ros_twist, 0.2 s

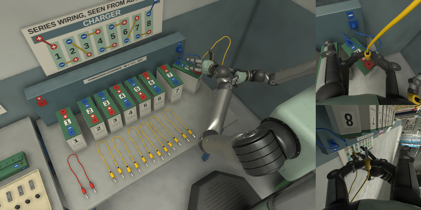R 572 -167 944, 49 87 0, -87 49 -1, 9, tips 0 -16 128, 23 83 143, 0 11 130, -23 87 141. L 679 -104 987, 83 -20 -52, -31 -94 -13, 9, tips 0 13 144, 23 -86 142, 0 -14 146, -23 -78 145. Base. Camera 4 614 1918, 48 -31 -82, -51 -86 2

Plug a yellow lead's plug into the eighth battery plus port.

right_twist: {linear: {x: 0.003, y: -0.001, z: 0.004}, angular: {x: 0.00, y: 0.00, z: 0.00}}
right_gripper: {position: 0.000}
right_thumb: {thumb_x: 0.000, thumb_y: 0.000, thumb_z: 0.000}
right_index: {index_x: 0.000, index_y: 0.000, index_z: 0.000}
right_middle: {middle_x: 0.000, middle_y: 0.000, middle_z: 0.000}
right_ring: {ring_x: 0.000, ring_y: 0.000, ring_z: 0.000}
left_twist: {linear: {x: -0.002, y: -0.002, z: -0.016}, angular: {x: 0.00, y: 0.00, z: 0.00}}
left_gripper: {position: 0.000}
left_thumb: {thumb_x: 0.000, thumb_y: 0.000, thumb_z: 0.000}
left_index: {index_x: 0.000, index_y: 0.000, index_z: 0.000}
left_middle: {middle_x: 0.000, middle_y: 0.000, middle_z: 0.000}
left_ring: {ring_x: 0.000, ring_y: 0.000, ring_z: 0.000}
cmd_vel: {linear: {x: 0.000, y: 0.000}, angular: {z: 0.00}}
